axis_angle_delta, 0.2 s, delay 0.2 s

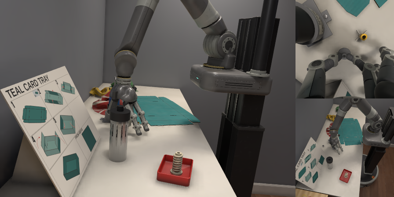R 479 125 26, 1 0 -100, -84 54 -1, 10, tips 0 -19 176, 30 107 170, 0 14 177, -30 107 170. Camera 456 1182 405, -8 -97 -24, -100 6 8

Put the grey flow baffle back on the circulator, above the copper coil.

position: 0.2 -0.5 4.9; rotation: 0.84 0.51 -0.17 0.1; gripper: 0.0; thumb: 0.0 0.9 -0.4; index: 0.0 -1.0 0.5; middle: 0.0 -1.1 -0.4; ring: 0.0 -1.0 0.5
